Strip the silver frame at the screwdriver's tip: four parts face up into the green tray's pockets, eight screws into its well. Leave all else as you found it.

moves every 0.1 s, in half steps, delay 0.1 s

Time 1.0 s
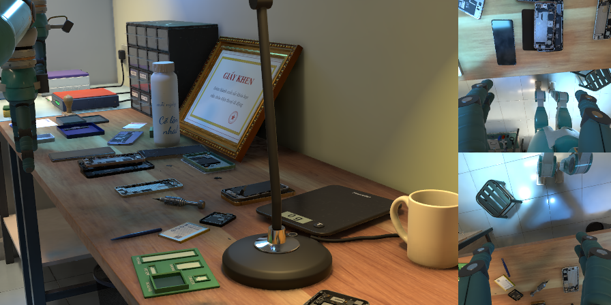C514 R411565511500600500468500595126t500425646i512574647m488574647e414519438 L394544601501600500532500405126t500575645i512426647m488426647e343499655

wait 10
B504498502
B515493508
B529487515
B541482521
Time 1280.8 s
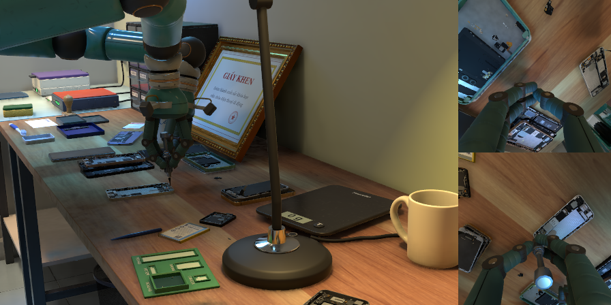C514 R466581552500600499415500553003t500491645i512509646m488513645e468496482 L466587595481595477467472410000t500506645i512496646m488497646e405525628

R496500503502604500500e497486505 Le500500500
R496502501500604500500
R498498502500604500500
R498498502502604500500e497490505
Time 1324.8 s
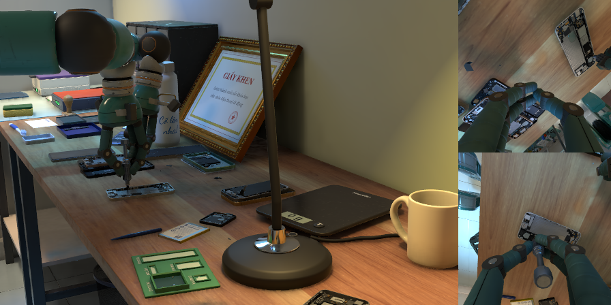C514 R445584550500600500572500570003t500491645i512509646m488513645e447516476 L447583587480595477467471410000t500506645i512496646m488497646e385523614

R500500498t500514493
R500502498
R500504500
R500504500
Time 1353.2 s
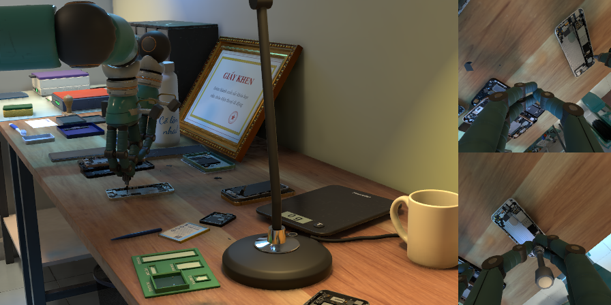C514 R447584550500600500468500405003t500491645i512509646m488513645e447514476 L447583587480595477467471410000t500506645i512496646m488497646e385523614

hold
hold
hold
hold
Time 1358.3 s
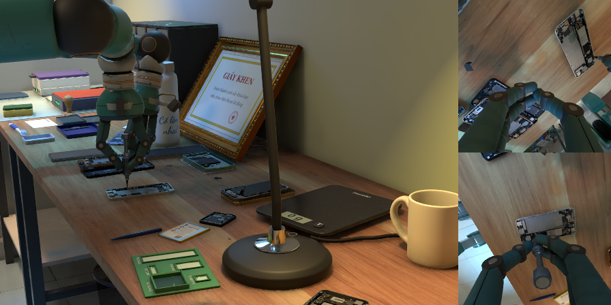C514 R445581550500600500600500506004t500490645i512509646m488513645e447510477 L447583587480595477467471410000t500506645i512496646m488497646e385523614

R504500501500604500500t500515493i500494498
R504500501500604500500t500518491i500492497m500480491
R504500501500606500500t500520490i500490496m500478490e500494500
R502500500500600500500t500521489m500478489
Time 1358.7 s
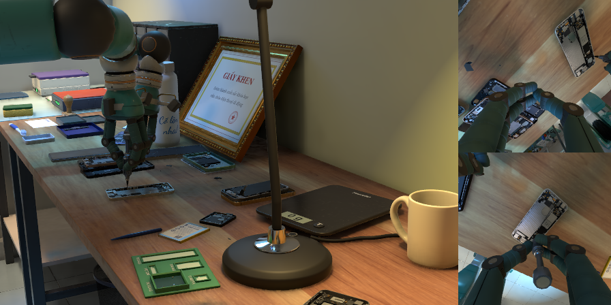C514 R446581551500600500575500434003t500490645i512509646m488513645e447510477 L447583587480595477467471410000t500506645i512496646m488497646e385523614

R502504500500564500500
R500510500
R498512500t500518491i500492497m500479490
R498510500t500514493i500495498m500482492
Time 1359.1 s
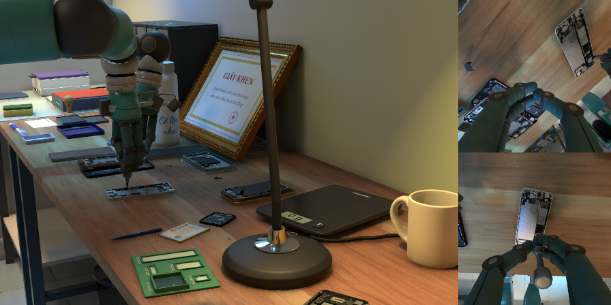C514 R446583551499600500554500416003t500491645i512509646m488513645e447511477 L447583587480595477467471410000t500506645i512496646m488497646e385523614

R500508500
hold
R500504500
hold
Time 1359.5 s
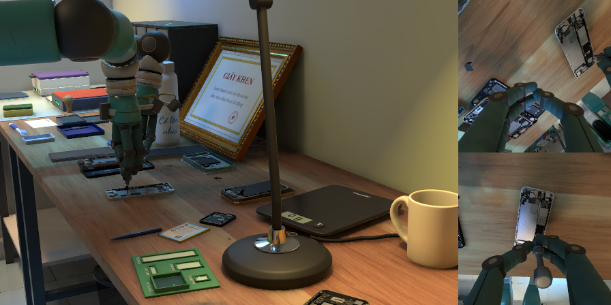C514 R446584551499600500554500416004t500490645i512509646m488513645e447512477 L447583587480595477467471410000t500506645i512496646m488497646e385523614

R500504500t500515493i500494498
Rt500517491i500492496m500480490
Rt500520490i500490496m500478490
Rt500521489i500490495m500478489
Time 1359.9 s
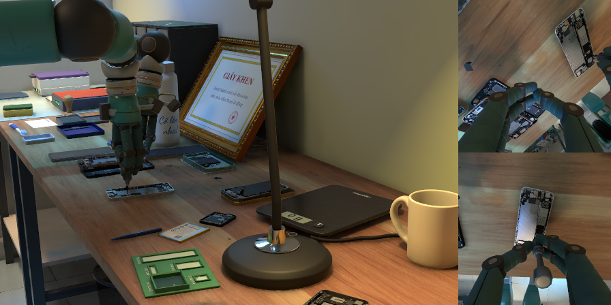C514 R446584551500600500554500416003t500490645i512509646m488513645e447512477 L447583587480595477467471410000t500506645i512496646m488497646e385523614

hold
hold
hold
hold
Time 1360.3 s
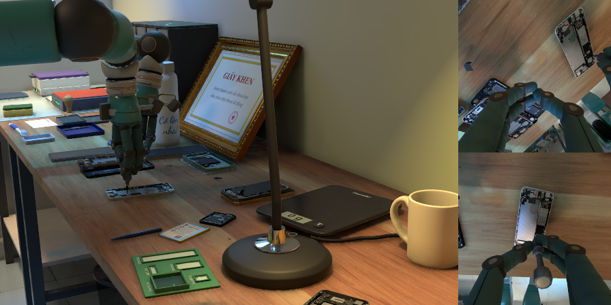C514 R446584551499600500554500416003t500491645i512509646m488513645e447512477 L447583587480595477467471410000t500506645i512496646m488497646e385523614

hold
hold
hold
hold
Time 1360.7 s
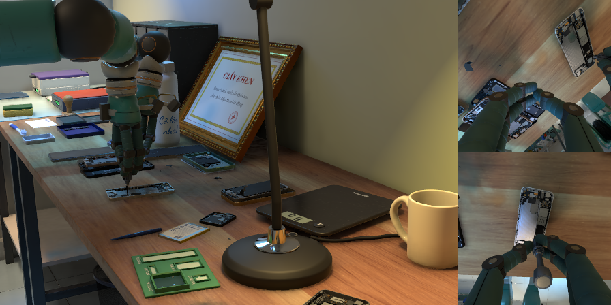C514 R446584551499600500554500416003t500491645i512509646m488513645e447512477 L447583587480595477467471410000t500506645i512496646m488497646e385523614

hold
hold
R500500500
R500498500
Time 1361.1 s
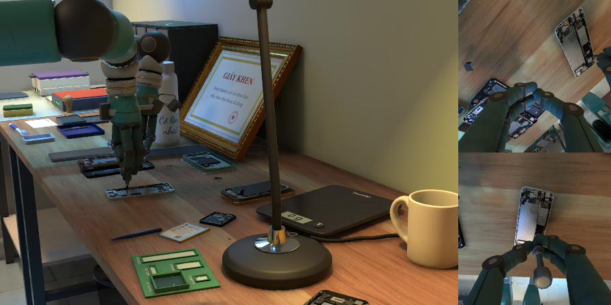C514 R446584551499600500554500416003t500491645i512509646m488513645e447512477 L447583587480595477467471410000t500506645i512496646m488497646e385523614

R500498502
Rt500515492i500495498m500482491
Rt500514493m500482492
R500502500
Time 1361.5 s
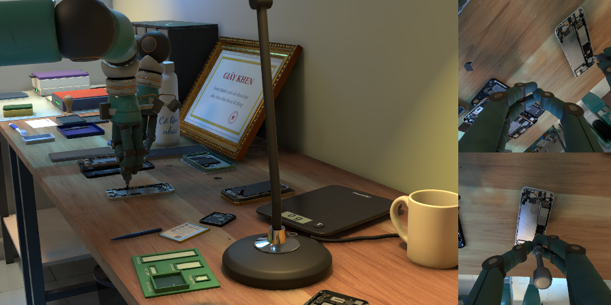C514 R446584551499600500554500416004t500490645i512509646m488513645e447512478 L447583587480595477467471410000t500506645i512496646m488497646e385523614

R500504500i500495498
R500504500
Rt500516493i500494498
Rt500518491i500493497m500480491
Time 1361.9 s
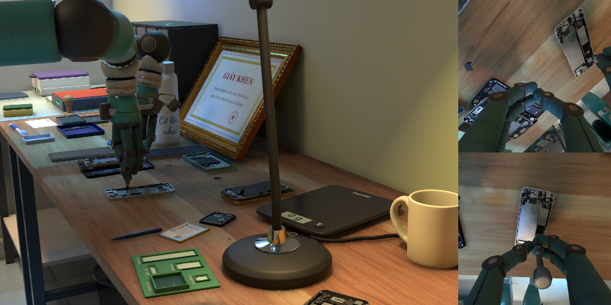C514 R446584551500600500554500416004t500490645i512509646m488513645e447512478 L447583587480595477467471410000t500506645i512496646m488497646e385523614

Rt500520490i500491497m500478490
Rt500521489i500490496m500478489
hold
hold
hold
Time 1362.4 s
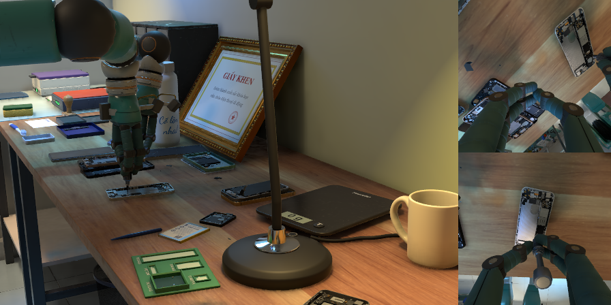C514 R446584551500600500554500416003t500491645i512509646m488513645e447512478 L447583587480595477467471410000t500506645i512496646m488497646e385523614

Rt500518490i500492496m500479490
Rt500520489i500490496m500478489
hold
hold
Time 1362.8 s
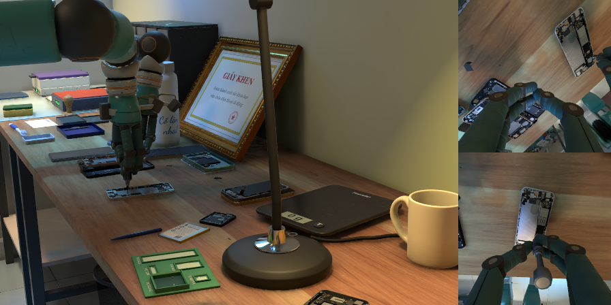C514 R446584551500600500554500416003t500491645i512509646m488513645e447512478 L447583587480595477467471410000t500506645i512496646m488497646e385523614

hold
hold
hold
R500500500
R500498500
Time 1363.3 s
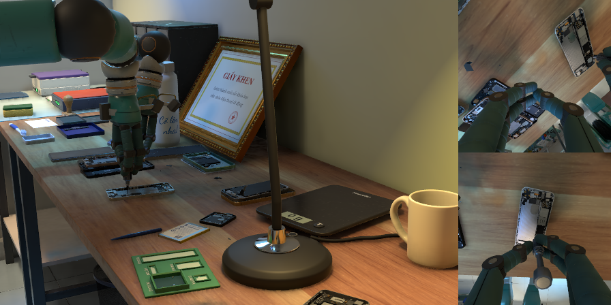C514 R446584551500600500554500416003t500491645i512509646m488513645e447512478 L447583587480595477467471410000t500506645i512496646m488497646e385523614

Rt500518491i500492497m500479491
Rt500514493i500496498m500482492
R500500498
R500502498i500495498
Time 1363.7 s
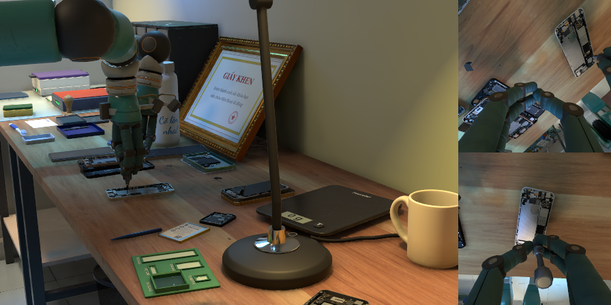C514 R446584551499600500554500416004t500490645i512509646m488513646e447512478 L447583587480595477467471410000t500506645i512496646m488497646e385523614

R500504500
R500504500
hold
R500504500t500516492i500493497m500481491
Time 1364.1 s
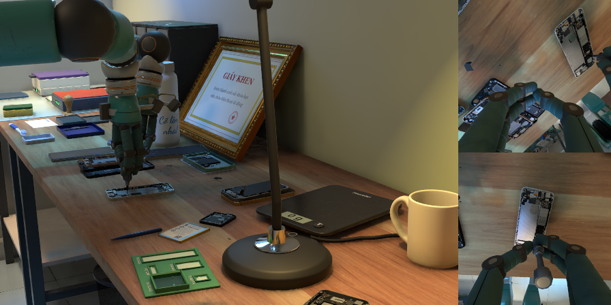C514 R446584551500600500554500416004t500490645i512509646m488513646e447512477 L447583587480595477467471410000t500506645i512496646m488497646e385523614

Rt500519490i500491496m500479490
Rt500521489i500490496m500477489
hold
hold
hold
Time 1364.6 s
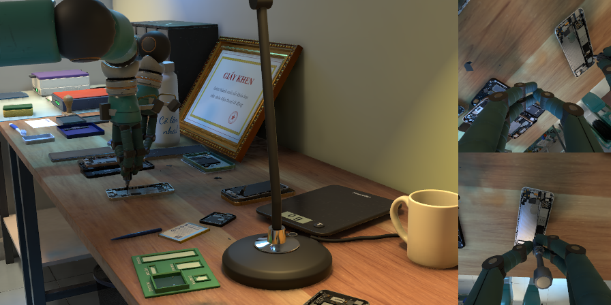C514 R446584551500600500554500416003t500491645i512509646m488513645e447512478 L447583587480595477467471410000t500506645i512496646m488497646e385523614

hold
hold
hold
hold
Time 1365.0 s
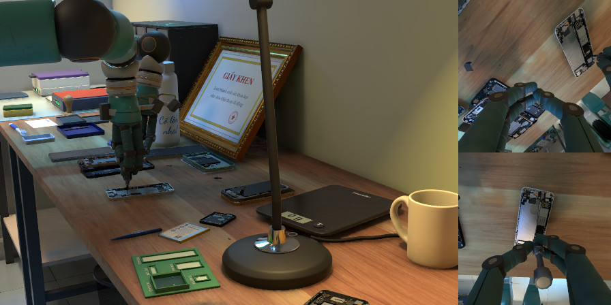C514 R446584551500600500554500416003t500491645i512509646m488513645e447512478 L447583587480595477467471410000t500506645i512496646m488497646e385523614

hold
hold
hold
R498504500500472500500
